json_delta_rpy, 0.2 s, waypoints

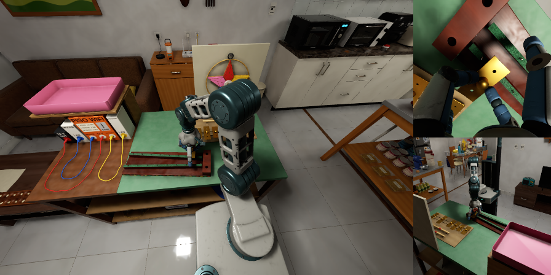R 470 206 90, 0 0 -100, 8 100 0, 22, tips 0 -21 157, 98 0 156, 0 20 157, -98 0 156. Base. Camera 17 157 726, 64 -5 -77, -8 -100 0

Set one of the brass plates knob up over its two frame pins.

{"arm": {"position": {"x": -24.0, "y": 44.9, "z": 1.9}, "rotation": {"roll": 0.1, "pitch": 0.1, "yaw": -0.4}, "grip": 0.05, "thumb": {"thumb_x": 0.0, "thumb_y": 11.2, "thumb_z": -5.5}, "index": {"index_x": -0.4, "index_y": 0.0, "index_z": 0.2}, "middle": {"middle_x": 0.0, "middle_y": -18.9, "middle_z": -9.8}, "ring": {"ring_x": 0.4, "ring_y": 0.0, "ring_z": 0.2}}}
